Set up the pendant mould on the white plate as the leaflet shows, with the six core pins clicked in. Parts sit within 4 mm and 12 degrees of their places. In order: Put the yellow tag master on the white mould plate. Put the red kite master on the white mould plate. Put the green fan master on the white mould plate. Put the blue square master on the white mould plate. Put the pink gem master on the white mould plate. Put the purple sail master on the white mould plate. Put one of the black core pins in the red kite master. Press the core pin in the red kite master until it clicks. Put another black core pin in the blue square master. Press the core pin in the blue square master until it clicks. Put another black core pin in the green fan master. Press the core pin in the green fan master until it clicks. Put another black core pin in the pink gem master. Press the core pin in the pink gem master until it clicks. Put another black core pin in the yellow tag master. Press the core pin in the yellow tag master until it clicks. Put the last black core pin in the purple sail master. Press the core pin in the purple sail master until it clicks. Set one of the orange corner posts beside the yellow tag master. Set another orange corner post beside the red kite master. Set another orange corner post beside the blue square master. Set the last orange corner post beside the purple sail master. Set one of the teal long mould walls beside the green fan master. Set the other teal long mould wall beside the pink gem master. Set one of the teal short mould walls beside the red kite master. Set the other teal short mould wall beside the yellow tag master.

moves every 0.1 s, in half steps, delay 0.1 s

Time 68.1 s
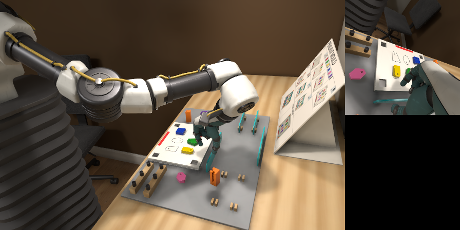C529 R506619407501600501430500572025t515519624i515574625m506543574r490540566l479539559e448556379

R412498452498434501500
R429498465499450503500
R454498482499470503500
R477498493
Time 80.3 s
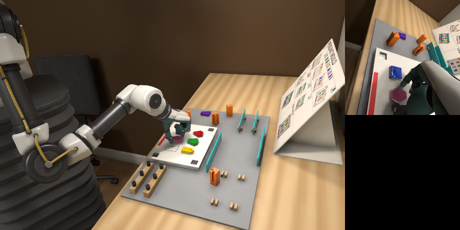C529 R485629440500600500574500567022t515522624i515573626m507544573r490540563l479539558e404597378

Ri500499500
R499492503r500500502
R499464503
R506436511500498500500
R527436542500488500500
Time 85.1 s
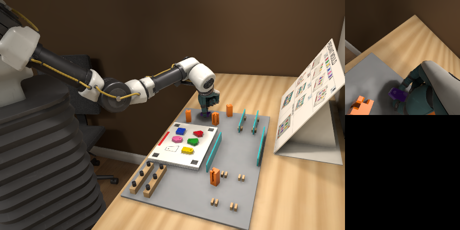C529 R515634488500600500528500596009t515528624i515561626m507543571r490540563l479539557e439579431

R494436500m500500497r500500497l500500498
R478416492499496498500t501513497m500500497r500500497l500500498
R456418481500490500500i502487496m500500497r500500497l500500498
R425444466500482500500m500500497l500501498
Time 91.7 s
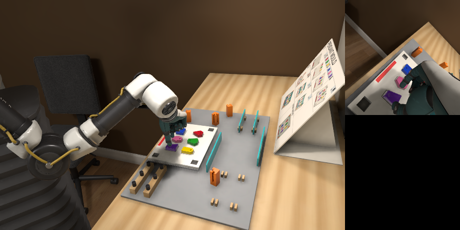C529 R480622429500600500519500598019t515524624i515570626m506544574r490541566l478539560e406595380

R499490503
hold
hold
hold
hold
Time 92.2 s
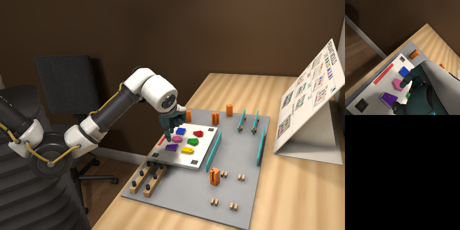C529 R480619429500600500519500598019t515524624i515570626m506544574r490541566l478539560e407594381

Rt500496501i500505501m500499505
Rt499486502i501517502m499501521
Rt500474501i503526501m498522542
Rt500470498i507528497m500555544
Rt500478497i506519496m499555528
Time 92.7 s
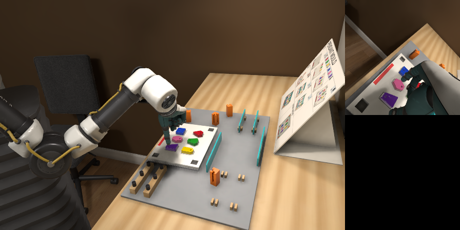C529 R480619429500600500519500598053t515505626i517592628m505553608r490541566l478539560e407594381

Rt500488497i505509497m502541508
Rm501518500
hold
hold
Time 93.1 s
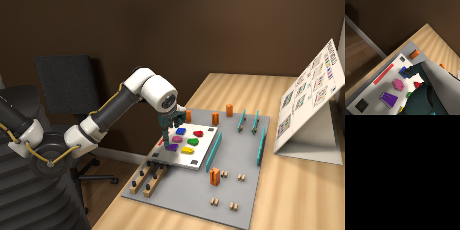C529 R480619429500600500519500598096t515488623i523601626m506605625r490541566l478539560e407594381

hold
R488496470500494500500t500514502i500494500m500490500
R476496436500488500500t500516502i500491500m500488500
R468498405499484498500t500514501m500488500
R466500398500484500500t500509499i501492499m500488500
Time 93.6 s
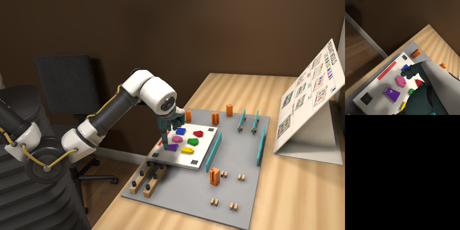C529 R478619423500600500515500599083t515499625i523595626m506598625r490541566l478539560e407594373

R470500411500486500500t500509499i501490499m500488500
R476498436500488500500t500512500i500490500m501488500
R485496467t500512500i500488500m501488500
Rt500511500i500488500m500488500
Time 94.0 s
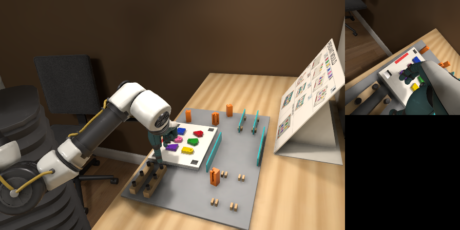C529 R473619406501600500506500600058t515511624i524584625m506584625r490541566l478539560e405590349

Rt500509500i500488500m500488500
Rt500509500i500489500m500489500
Rt500508500i500495500m500495500
Rt500503500i500496500m500496500
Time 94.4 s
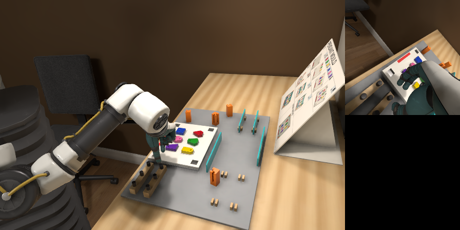C529 R472619404500600500504500600030t515524625i524569626m507569625r490541566l478539560e405589347

Rm500499500
R501498502t500504499i499496499m500496499r500500499l501500499
Rt500501500i500499500m500499500r500500501l501500500
Rt500501500
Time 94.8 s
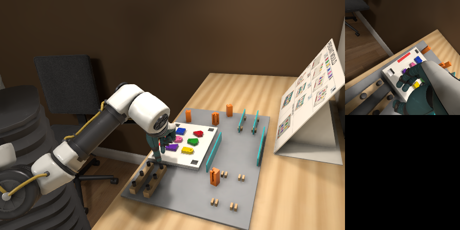C529 R472619404500600500504500600022t515528624i524565625m506565625r490541566l478539559e405589347

Rr500500501
hold
hold
R496522501
R496544501
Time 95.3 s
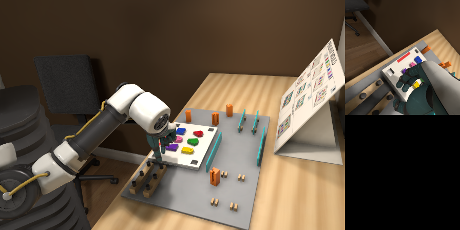C529 R473619404501600500504500600021t515529624i524565626m506564625r490541566l479539560e405589347

R496552501499500503500
R499542503
R499524503500500500500
hold
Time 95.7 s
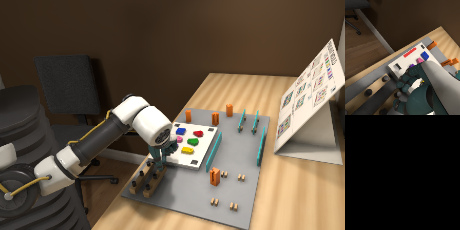C529 R472629404499600499504501600021t515529624i524565626m506564625r490541566l479539560e402592350

hold
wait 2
Rt500505500i500494500m500495500
hold
Rt500505500i500494500m500495500
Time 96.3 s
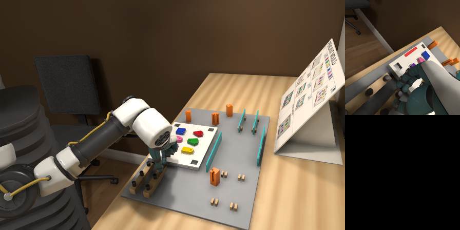C529 R472629404500600500504500600019t515529624i524564626m506564625r490541566l479539560e402592350

Rt500505500i500494500m500495500
Rt500504500i500494500m500495500
Rt500504500i500494500m500494500
Rt500502499i499498499m500499499
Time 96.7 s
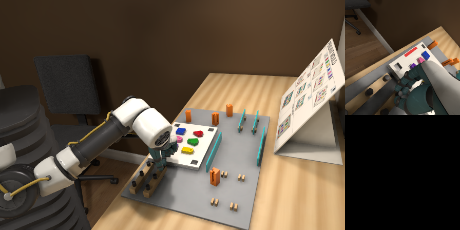C529 R472629404500600500504500600006t515535625i524556626m507557626r490541566l479539560e402592350

Rt501508497i499497498m499497498r500500498l500501499
Rt501513495i498495497m499495496r500500497l500500497
Rt502514495
R498494501t501512496i498494498m500494497r500500497l501500497
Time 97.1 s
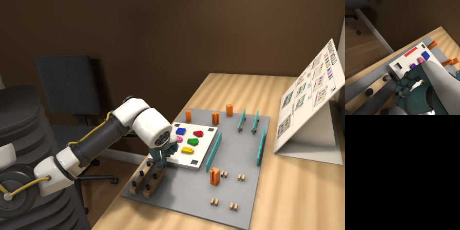C529 R472629404500600500504500600003t515537624i524554625m506556625r490541565l479539558e402592350

R498478501i499493498r500500497
R501458502l501501498
R506442511r500500497l500500498
R516440522
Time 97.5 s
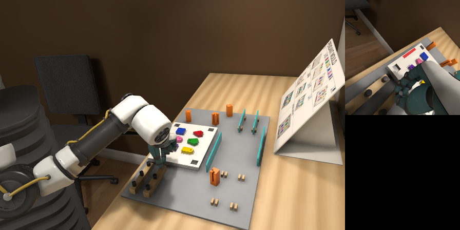C529 R472626404500600500504500600002t515538624i524554626m506556625r491540561l479539555e403591349

R536458551r499500497l500500498
R559478581
R570492601
R573496604r500501498l500501499
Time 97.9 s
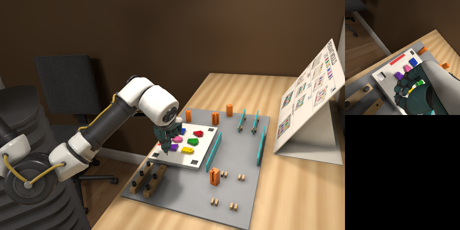C529 R479618413500600500505500600002t515538624i524554626m506556625r490540558l479540553e410591362

R572498602
R571498598
R565498588r500501499l500501499
R555500576
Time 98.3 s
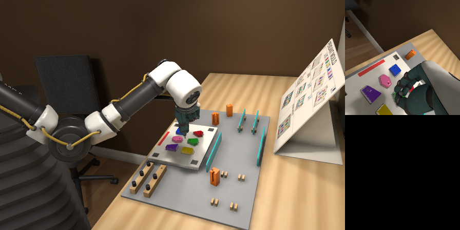C529 R494618433499600500504500600002t515538624i524554626m506556625r490541557l478541552e422584387

R539512552
R521522531i498494497r500502499
R508518512
hold
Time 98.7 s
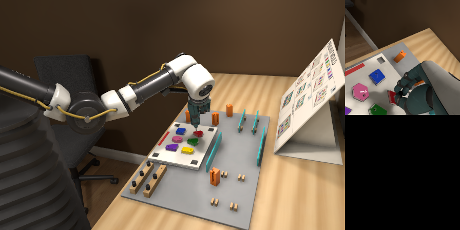C529 R502620445499600499504501600002t515537624i524554625m506556625r490542556l478541551e429575399

hold
hold
hold
R506498498504500501500
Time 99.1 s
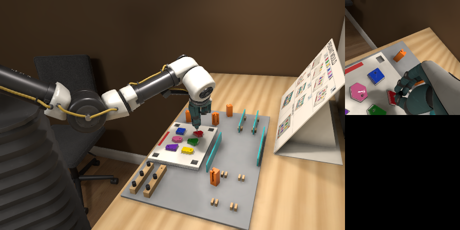C529 R503621445499600500504500600002t515538624i524554625m506556625r490543556l478541551e429574399

R513498496509500501500
R515498495511500501500
R509498497508500499500
R504500499
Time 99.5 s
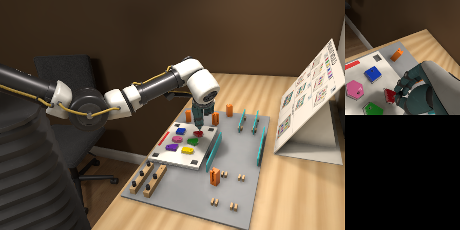C529 R506622444499600505504495600002t515538624i524554625m506556625r490543556l478541551e431573397

R500500500
R496502501
R496504501
R496506501
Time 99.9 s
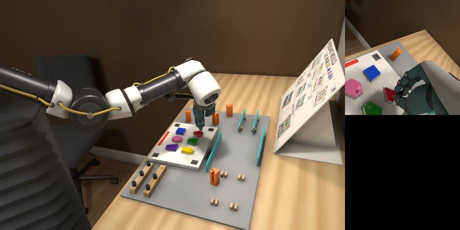C529 R506623444499600506505494600002t515538624i524554625m506556625r490543556l478541551e432572397

R496506501
hold
hold
hold
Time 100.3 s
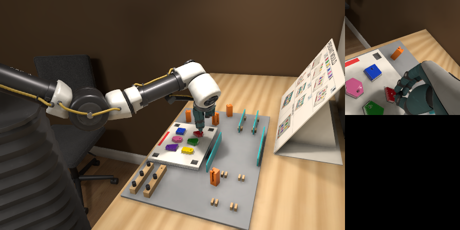C529 R506624444499600506504494600002t515538624i524554625m506556625r490543556l478541551e432572397

R498502501
R498508501
R498514501
R496518501
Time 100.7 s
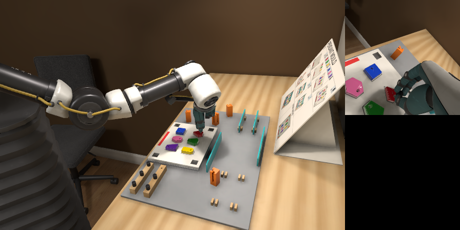C529 R506625444499600506505494600002t515538624i524554625m506556625r490543556l478541551e432572397

R496512501
R496506499
R497500499
R498494501
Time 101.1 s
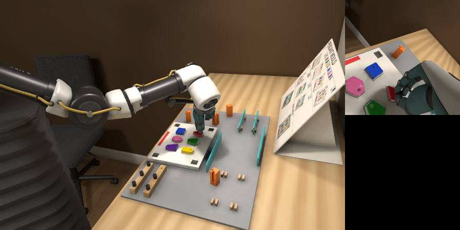C529 R506626445499600506504494600002t515538624i524554625m506555624r490543556l478541551e432571398

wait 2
Rt500509497i499495498m500496498
Rt500503499i499498499m500499499
Rt500499500i500501500m500501500
Rt500497500i500503500m500503500
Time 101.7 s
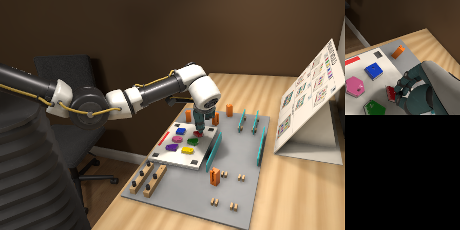C529 R506626445499600506505494600004t515537624i524555625m506556625r490543556l478541551e432572397

Rt500495500i500505500m500505500
Rt500493500i500509500m500507500r500498504l500500503
Rt500496500l500499503
Ri500504500r500498507l501498506
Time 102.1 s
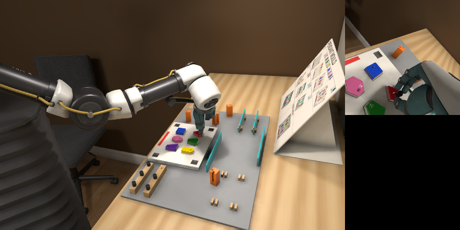C529 R506626445499600506505494600016t515531624i524562625m506562625r490542558l478541552e432572397

Rr500499504l500499503
Rt500500501r500500504l500500503
Rr500500502l500500502
Ri499500500r500500502
Rr500500502
Rl501500501
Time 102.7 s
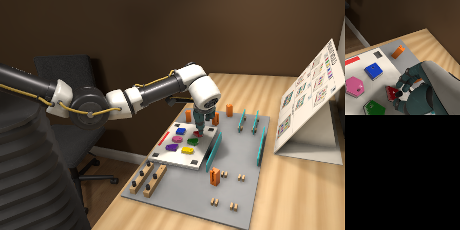C529 R506626445499600506504494600019t515530625i524564625m506564625r490541565l478540558e432572397

Rr500499501
hold
R496494499l500499501
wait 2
R496496501
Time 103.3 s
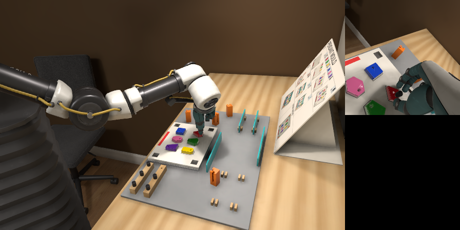C529 R506626444499600506505494600019t515530625i523564625m506564625r490540566l479539560e432572397

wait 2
R496482501
R496470501
R497468505
R497480509498500501500
R498488520494500500500
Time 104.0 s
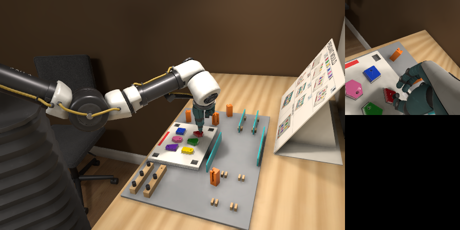C529 R506622445499600506505494600019t515530625i523564625m506564625r490540566l479539560e432572397

R498494526491500499500
R498500524491500499500
R497504516
R498508507497500499500
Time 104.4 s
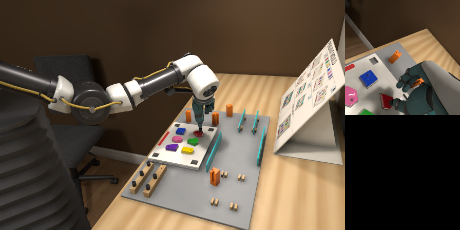C529 R506621449499600501504499600019t515530625i523564625m506564625r490540566l479539560e432570402

R498508501
R496512499
R496516499
R494524500t499499500
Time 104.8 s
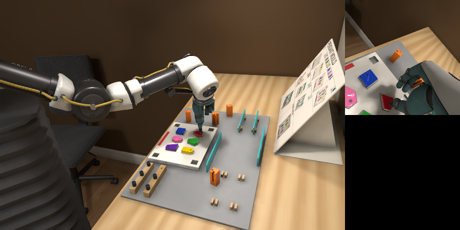C529 R506623449500600500505500600019t516531625i523564625m506564625r490540566l479539560e433569403

R494528500
R494528500t498498500
hold
hold
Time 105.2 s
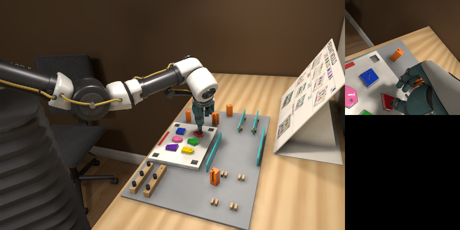C529 R506624449501600500505500600019t516530624i523564625m506564625r490540566l479539560e433568403

hold
R494506500t497498501
R492490496
R483468487
R467450471
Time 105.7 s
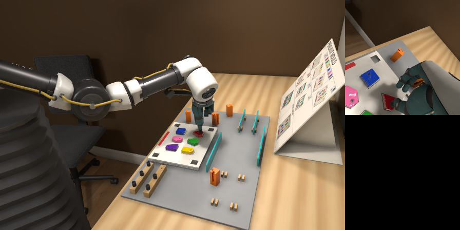C529 R506624449500600499504501600019t514530624i523564625m506564625r490540566l479539560e432569403

R441458450t501500500
R421480436t502501500
R411496422
R404498416
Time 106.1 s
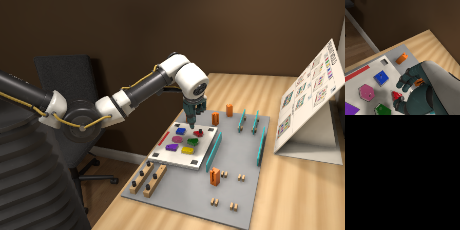C529 R497617441500600500505500600020t514529625i523564625m506564625r490540566l479539560e423582394

R400498409
R397498406
R400500409
R404502414
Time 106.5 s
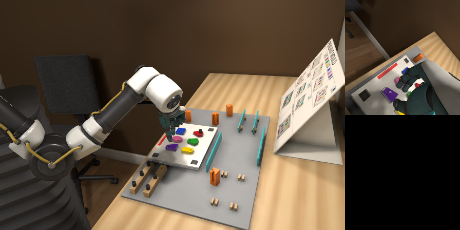C529 R478617423501600500505500600020t515529625i523564625m506564625r490540566l479539560e409594373

R423512433
R450528458
R475540483
R492540496
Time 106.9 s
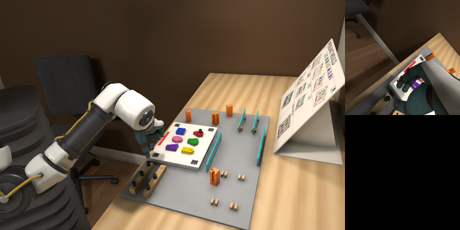C529 R463620409500600500504500600020t515529625i523564625m506564625r490540566l479539560e397594350

R499536503
R501530502
R499520503
R498508501
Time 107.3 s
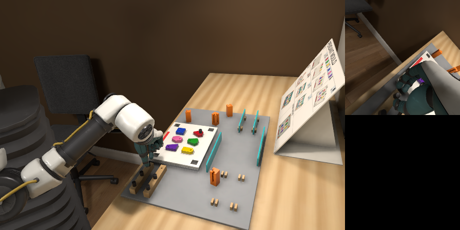C529 R462628409500600500504500600020t515529625i523564625m506564625r490540566l479539560e394595351

hold
hold
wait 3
R501498504
hold
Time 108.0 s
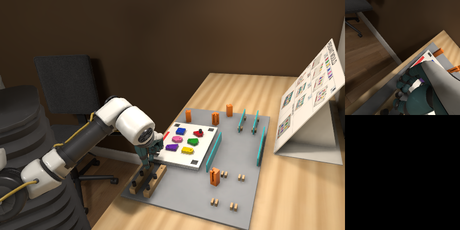C529 R462629409500600500504500600020t515529625i523564625m506564625r490540566l479539560e393596351

hold
hold
Rt500506500i500496501m500496501
hold
Rt500506500i500495500m500495500
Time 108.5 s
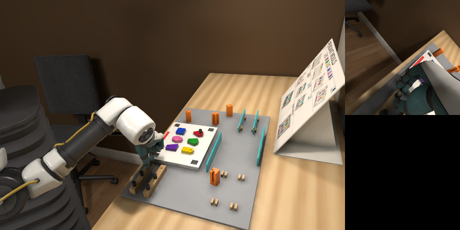C529 R462629409500600500504500600015t515532625i523563626m506562625r490540566l479539560e394596352

Rt500506500i500493500m500494500
Rt500506500i500493500m500494500
Rt500501500i500494500m500495500
Rt500505499i500496499m500499499
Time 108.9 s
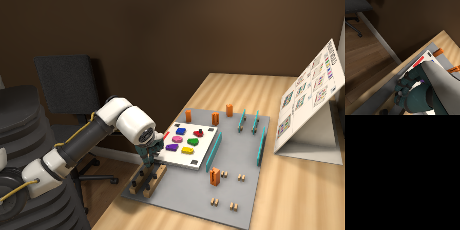C529 R462629409500600500504500600005t515536626i524556627m506556626r490540566l479539560e394596352

Rt501511497i499495498m500498498l500501499
Rt501517494i499494497m500496497r500500497l501500497
Rt502519493i498492497m500493497
R499496503t502517494r500500497l501501497
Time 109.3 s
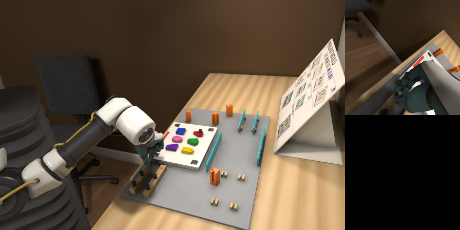C529 R462629409500600500504500600003t515538625i524555626m506556625r490540564l479539558e394596352

R499478503m499493497r500500497l501500497
R501458504r500500497l500500498
R506442511r500500497l500500498
R512442523
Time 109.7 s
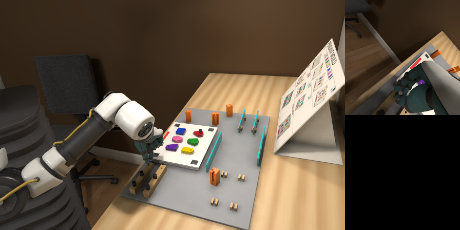C529 R462624409500600500504500600001t515539625i524556626m506555625r491540561l479539555e395595351

R532458552r500501497l500501498
R551478584
R562492604
R564496607i497489496r499501499l500501499
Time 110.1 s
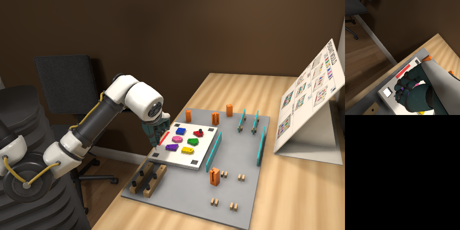C529 R470618420500600500504500600000t515541624i525557627m505550623r491540558l479540553e402596364

R563496605
R562496602
R557498593r500501499l500501499
R548502581
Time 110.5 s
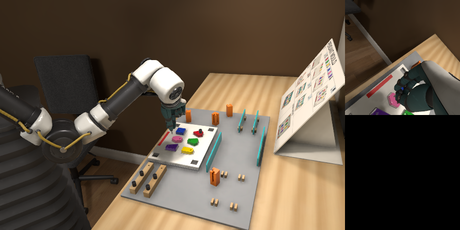C529 R482617441499600500504500600000t515541624i525557627m505550623r490541557l478541552e411591391

R532512557
R518520534r500502499
R506518513
hold
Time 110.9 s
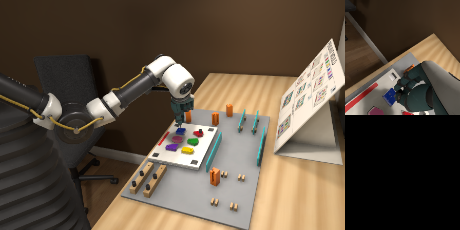C529 R489621451499600500504500600000t515541624i525557627m505550623r490543556l478542551e417584402

hold
hold
hold
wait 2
R496496499
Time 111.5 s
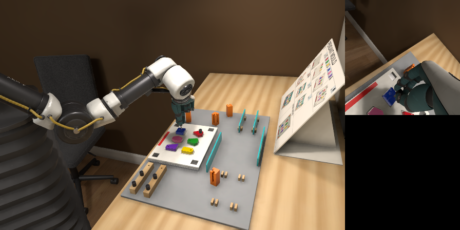C529 R489621451500600500504500600000t515541624i525557627m505550623r490543556l478542551e417584402

hold
hold
hold
R494498502503500503500
R489498504506500506500
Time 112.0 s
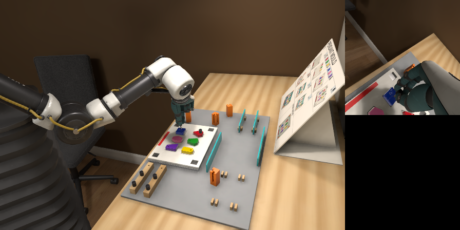C529 R489621451500600500504500600000t515541624i525557627m505550623r490543556l478542551e417584402

R488498502508500506500
R491498503506500504500
R494500502
R497500503503500501500
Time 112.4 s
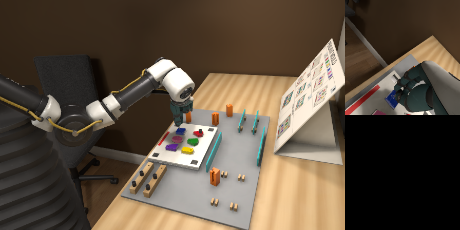C529 R487621452496600504505496600000t515541624i525557627m505550623r490543556l478542551e417585400

R496502501
R498504501
hold
R501500502
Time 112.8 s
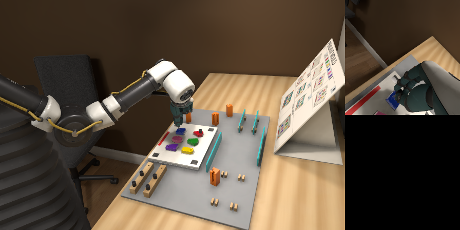C529 R487623452495600505505495600000t515541624i525557627m505550623r490543556l478542551e417585400

hold
R498498501
R498500501
R498502501
